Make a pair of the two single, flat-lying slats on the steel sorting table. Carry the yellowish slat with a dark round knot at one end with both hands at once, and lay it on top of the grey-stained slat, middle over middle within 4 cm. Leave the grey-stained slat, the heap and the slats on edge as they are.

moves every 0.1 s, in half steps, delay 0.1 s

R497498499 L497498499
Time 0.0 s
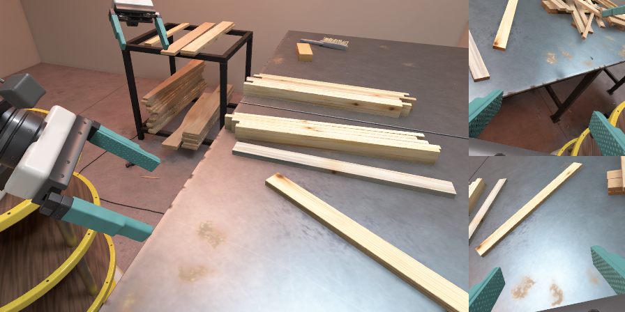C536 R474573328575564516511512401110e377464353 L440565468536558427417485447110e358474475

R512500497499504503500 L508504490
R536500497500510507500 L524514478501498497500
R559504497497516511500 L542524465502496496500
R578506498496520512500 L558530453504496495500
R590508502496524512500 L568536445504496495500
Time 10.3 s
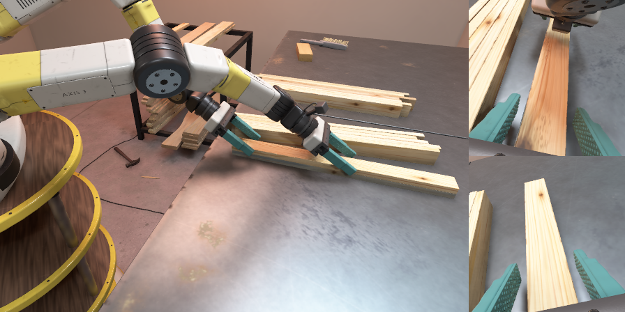C536 R585627420581553475471500404068e464549393 L518627440580555476471500404068e417514460

R493460500 L494462501
R487440501 L488440503
R481426504500500500540 L481426504500500500540
R474422507500500500540 L474422507500500500540
R466430509500500500540 L466430509500502500540e453452523
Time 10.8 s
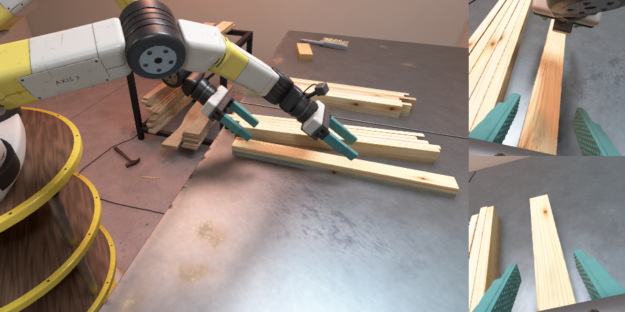C536 R582612421581553475471500404068e463538391 L516612441580555476471500404068e411505461

R468446510500500500536 L468448510500500500540e461464524
R475464508 L475466508500500500540e472478515
R483482503 L485482502500502500521e486490508
L493494500
hold
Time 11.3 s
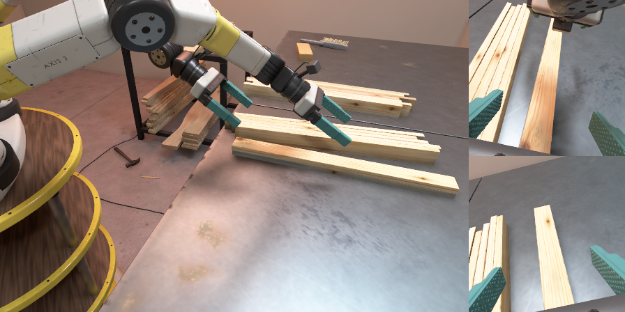C536 R576602422581553475471500404110e459526389 L510602443580555476470501405110e401495464

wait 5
R499498498
hold
hold
hold
hold
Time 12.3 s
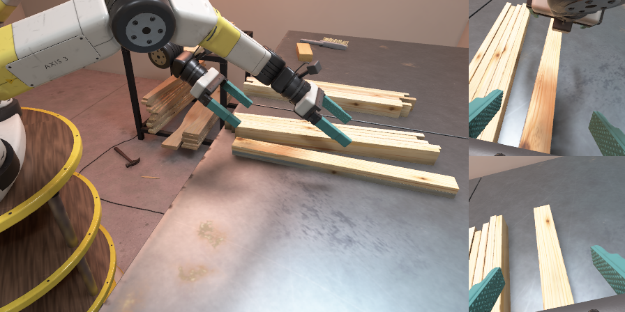C536 R577602422581553475471500404110e460526389 L510602443580555475470501405110e401495464

hold
hold
hold
hold
hold
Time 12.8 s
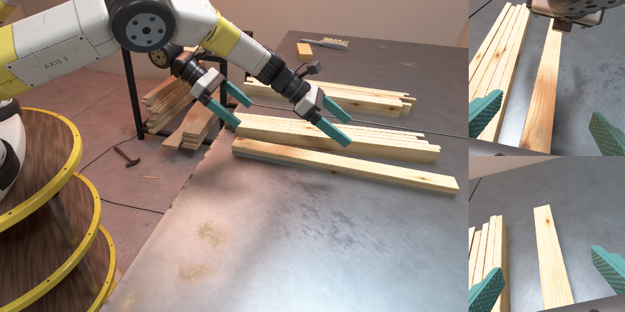C536 R577602422581553475471500404110e460526389 L510602443580555475470501405110e401495464

done
